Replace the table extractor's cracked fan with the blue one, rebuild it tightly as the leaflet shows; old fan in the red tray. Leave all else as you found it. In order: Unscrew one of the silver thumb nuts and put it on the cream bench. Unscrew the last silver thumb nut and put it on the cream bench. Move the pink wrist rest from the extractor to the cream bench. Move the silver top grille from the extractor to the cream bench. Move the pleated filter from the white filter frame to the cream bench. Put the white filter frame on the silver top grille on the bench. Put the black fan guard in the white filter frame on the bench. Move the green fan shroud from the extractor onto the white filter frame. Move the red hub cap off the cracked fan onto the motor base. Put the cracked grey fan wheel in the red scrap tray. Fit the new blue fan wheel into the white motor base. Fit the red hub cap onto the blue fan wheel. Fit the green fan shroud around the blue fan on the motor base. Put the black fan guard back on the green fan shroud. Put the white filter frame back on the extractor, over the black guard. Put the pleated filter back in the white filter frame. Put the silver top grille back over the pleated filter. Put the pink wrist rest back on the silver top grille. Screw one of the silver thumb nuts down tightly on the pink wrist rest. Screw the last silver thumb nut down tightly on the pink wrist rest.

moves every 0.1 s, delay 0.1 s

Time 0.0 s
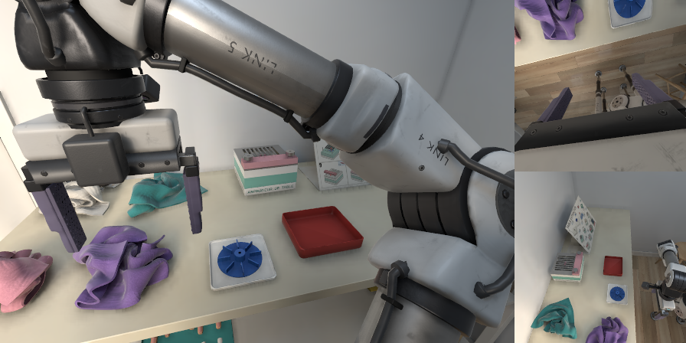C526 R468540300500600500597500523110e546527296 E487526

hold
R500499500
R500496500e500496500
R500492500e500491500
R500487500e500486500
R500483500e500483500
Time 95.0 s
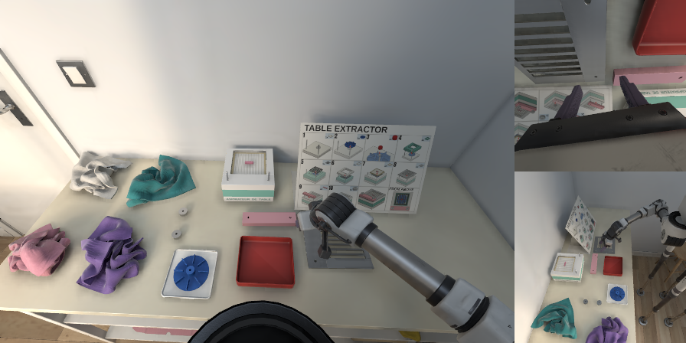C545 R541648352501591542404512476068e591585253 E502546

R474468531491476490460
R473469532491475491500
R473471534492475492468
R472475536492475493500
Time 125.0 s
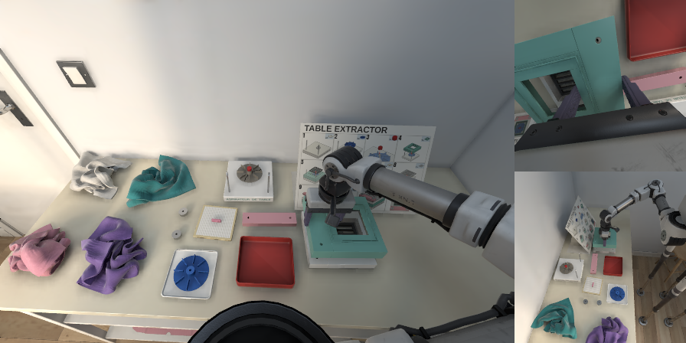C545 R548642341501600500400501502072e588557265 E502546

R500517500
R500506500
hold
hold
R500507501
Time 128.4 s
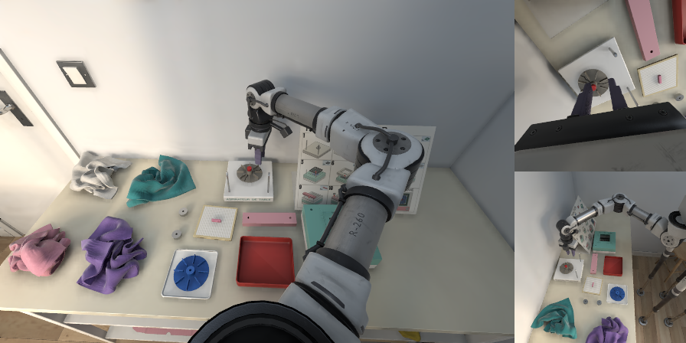C545 R502630399500600500475500403030e554563322 E502546

R479537527501480500500
R485532519501488500500
R492525511
R498513504
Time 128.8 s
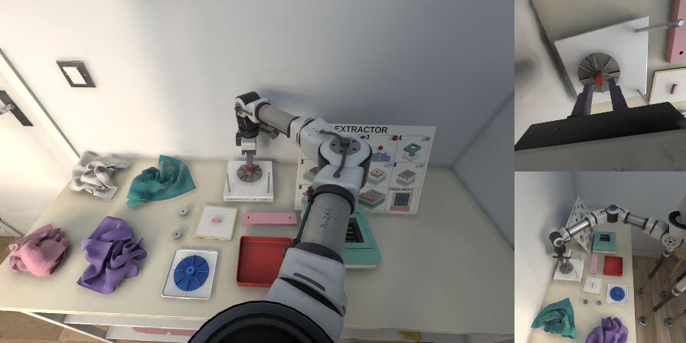C545 R495644408500600500498500400030e541573331 E502546

R500505501
hold
R500500500
R500501500
R500505500
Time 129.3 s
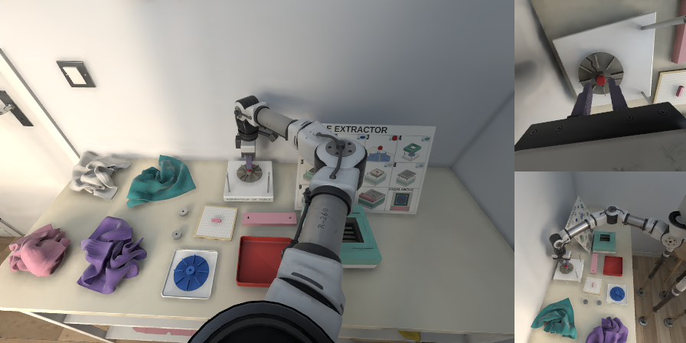C545 R494646409500600501498501400030e540575332 E502546

R500510499
R500514499
R500515500
R500510500
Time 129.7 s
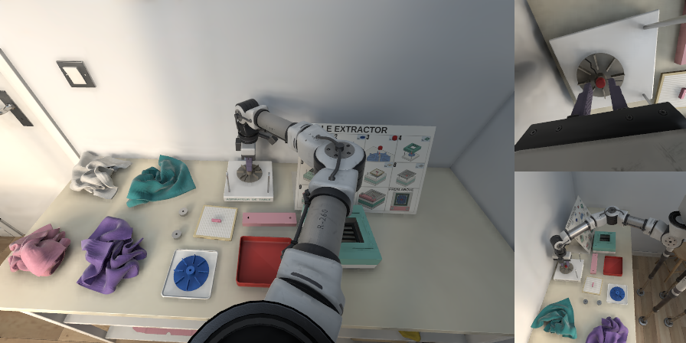C545 R494650409500600501498501400030e539577332 E502546

hold
hold
R500500500500500500479
hold
hold
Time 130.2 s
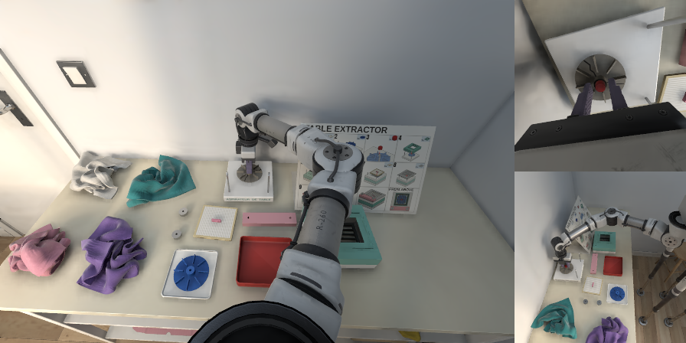C545 R494652409500600501498501400030e539578332 E502546

hold
hold
hold
hold
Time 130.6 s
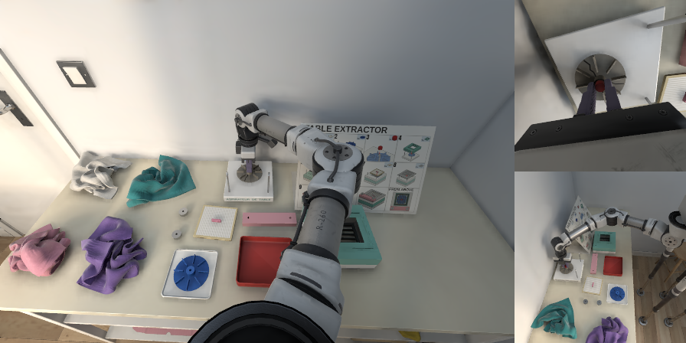C545 R494652409500600501498501400017e539578332 E502546

hold
R500497500
R500495500
R500494500
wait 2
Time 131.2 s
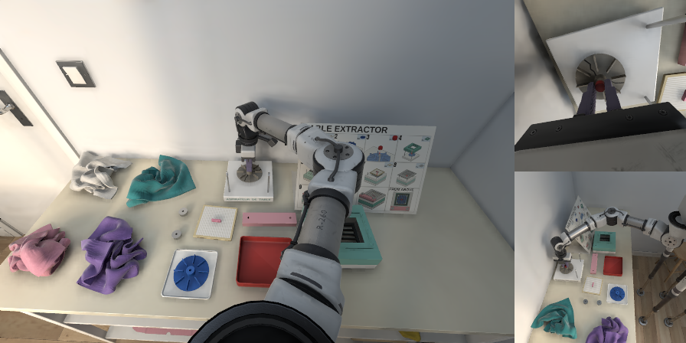C545 R494650409500600501498501400017e539577332 E502546

hold
hold
R500493500
R501486500
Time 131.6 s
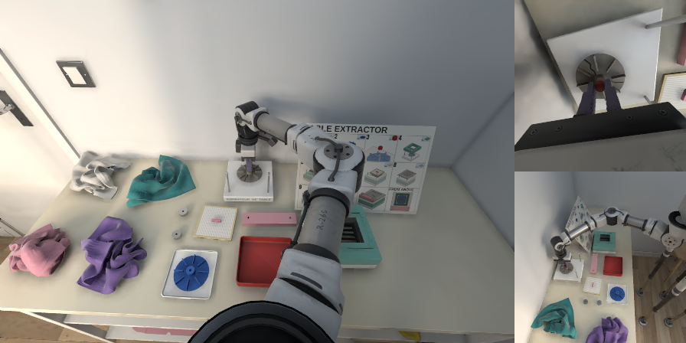C545 R494650409500600501498501400017e539577332 E502546

R505480500
R510480499
R520490499
R530502498
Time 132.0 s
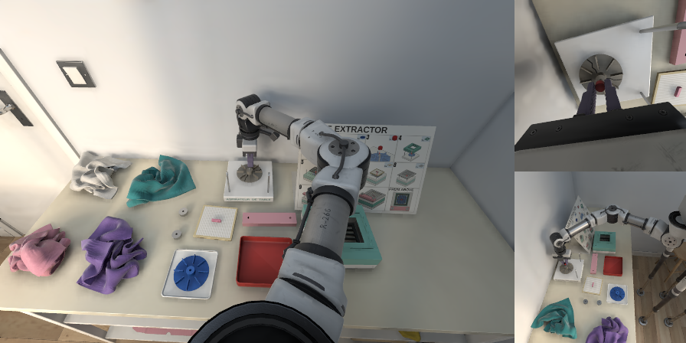C545 R496644409500600501498501400017e541573331 E502546

R536512498
R535517498
R526524498
R514530499
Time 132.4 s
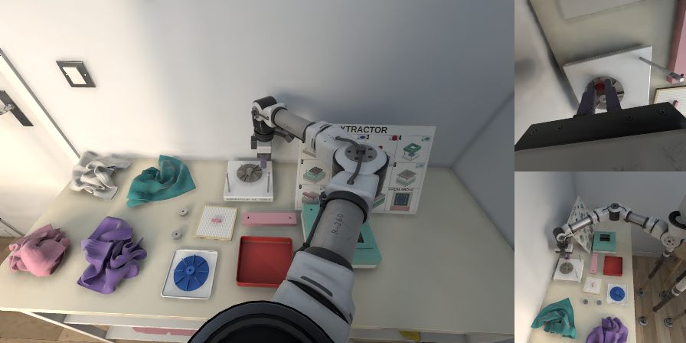C545 R509647408500600501498501400017e548575327 E502546

R506527500
R501518500500500500511
R500508500
hold
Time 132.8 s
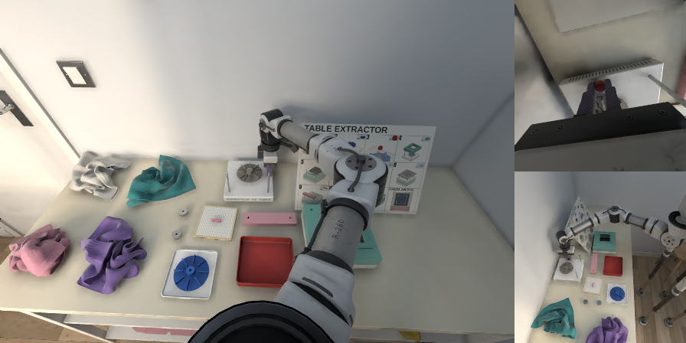C545 R513657407500600501498501400017e549580326 E502546

hold
hold
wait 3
R500495500
R499488500
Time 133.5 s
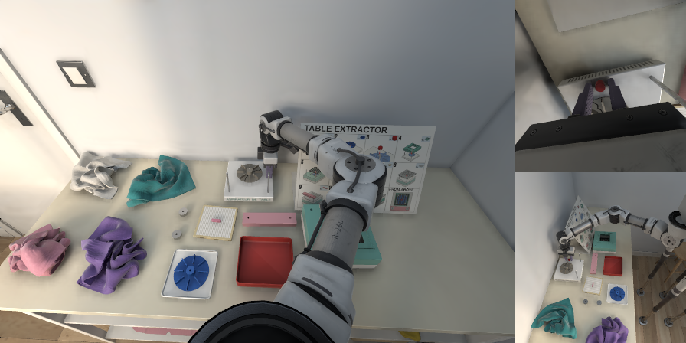C545 R513657407500600501498501400028e549580326 E502546

R496479500500504500500
R491475501500508500507
R480478502500511500500
R469486502500512500500
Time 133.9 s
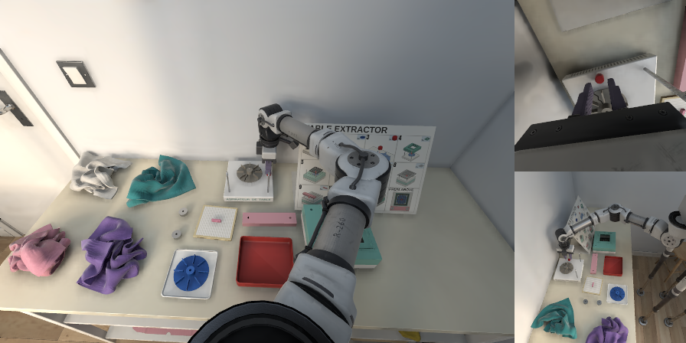C545 R511650408500600501493501400028e549577326 E502546

R463492503500513500500
R465496503500512500500
R475503502500508500500
R485509501500504500500
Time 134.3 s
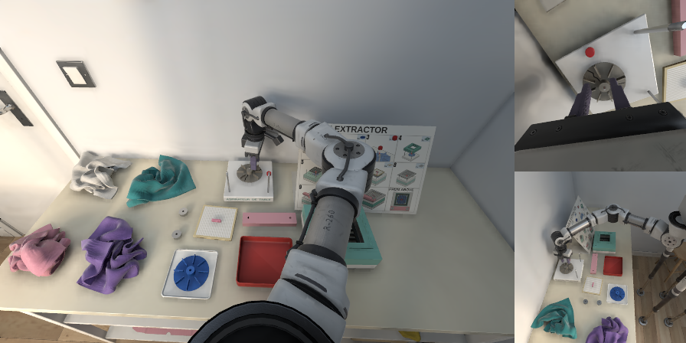C545 R498646409500600501475501403035e542574330 E502546

R494509500500502500500
hold
hold
hold
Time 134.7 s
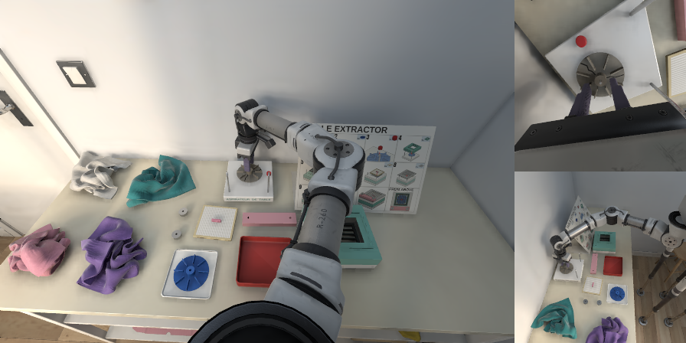C545 R494649409500600501472501404035e539576332 E502546

R500505500
R500510500
R500513500
R500511500
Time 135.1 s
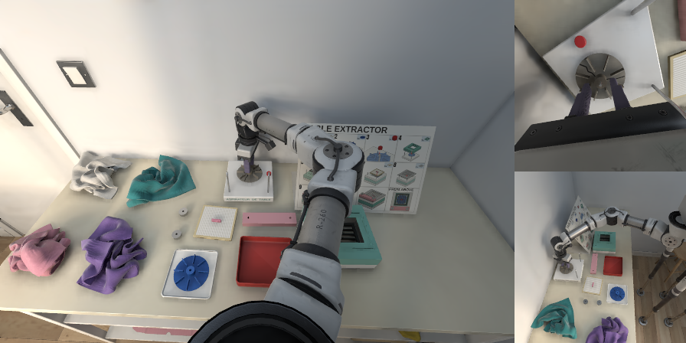C545 R494652409500600501472501404035e539577332 E502546

hold
hold
R501500500
R501500500500500500477
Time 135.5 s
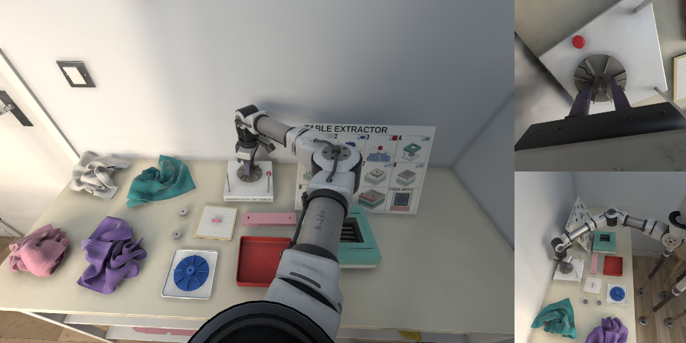C545 R494653409500600501472501404035e539578332 E502546

hold
hold
hold
hold
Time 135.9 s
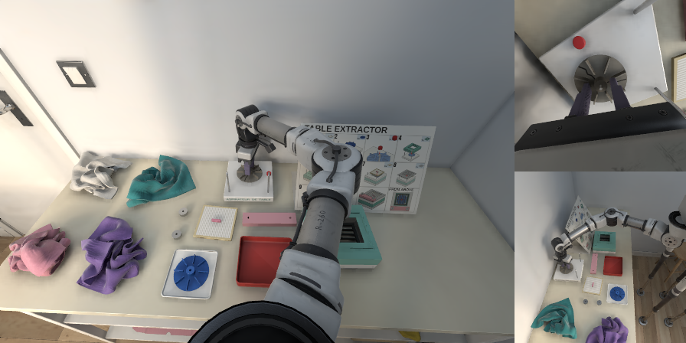C545 R494653409500600501472501404029e539578332 E502546

hold
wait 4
R500491500
R500482500
R500473500
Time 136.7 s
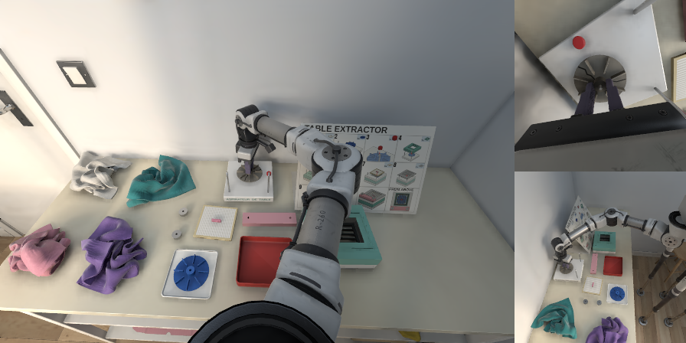C545 R494653409500600501472501404022e539578332 E502546

R500470499
R501465493500499500500
R502462485500497500500
R504460474500496500500
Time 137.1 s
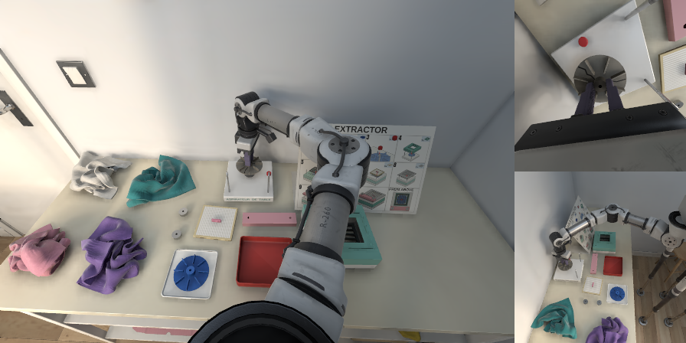C545 R494641408500600501472501404022e541571331 E502546

R505462465499496500500e528478480
R507471458499496500500e531482477
R507481453499496500500e532487475
R507492449499495500500
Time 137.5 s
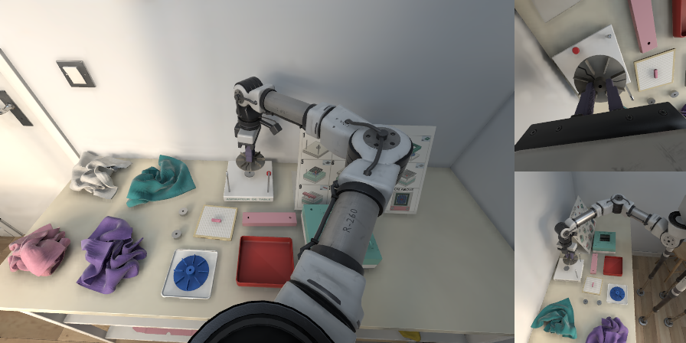C545 R496626395500600502478502403022e552562323 E502546

R507499446499495500500
R508507445499495500500
R508512445499496501500
R507515446499496501500
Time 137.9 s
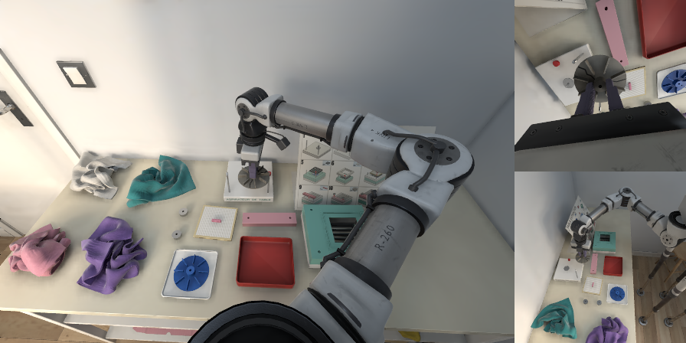C545 R499625374501600501484502401022e565559312 E502546

R507517447499496501500
R507519448499495500500
R507521448499495500500
R506521449499495500500
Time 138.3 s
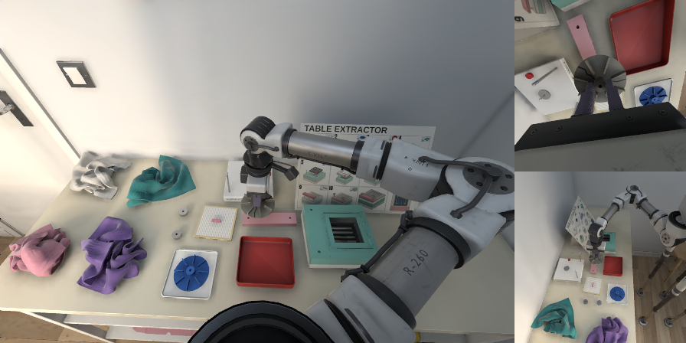C545 R502632352500600501490501400022e575560300 E502546

R506522450499496501500
R506524451499496500500
R506526455500497500500
R504524466500498500500
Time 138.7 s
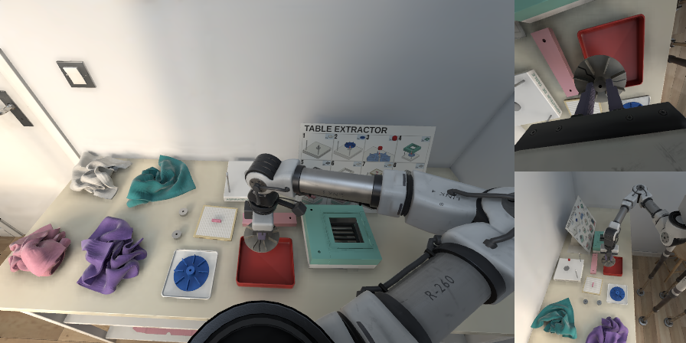C545 R505643329500600500497500400022e583564286 E502546

R502521479
R501512491
hold
R500500500
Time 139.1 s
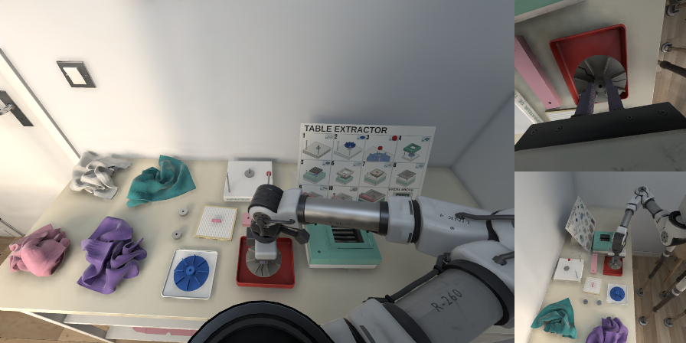C545 R506650321500600500498500400022e584566284 E502546

hold
R500502501
R503509505
R505517509e500513502
R504524507
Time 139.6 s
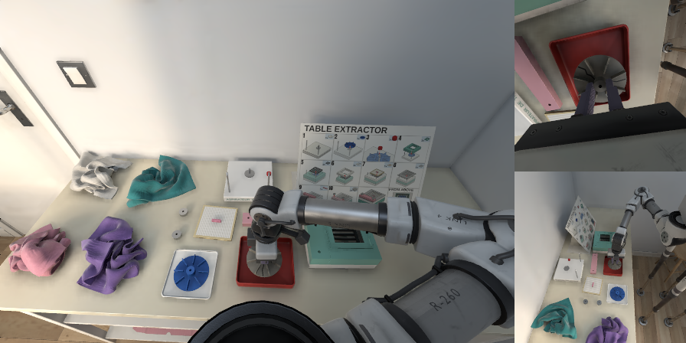C545 R507653323500600500498500400022e584568284 E502546

R502525503
R500520500
R500514499
R500507500
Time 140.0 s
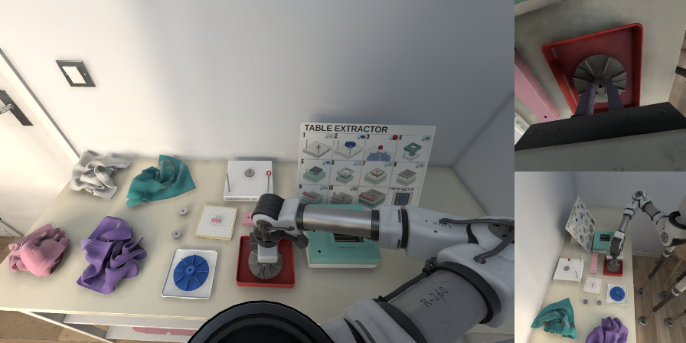C545 R508661324500600500498500400022e584573286 E502546

hold
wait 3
R500500500500500500510
R500500500500500500508
hold
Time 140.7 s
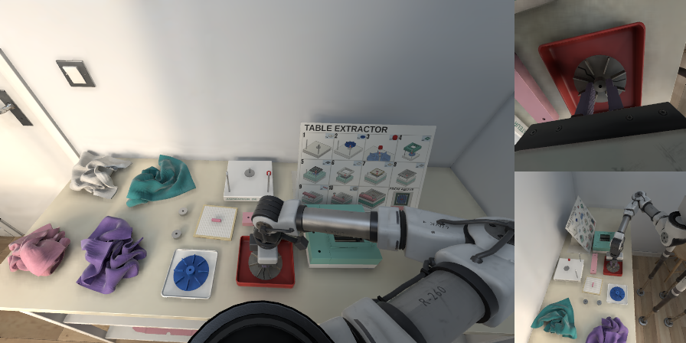C545 R508662324500600500498500400021e584574286 E502546

hold
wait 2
R500493500
R500484500
R501476500
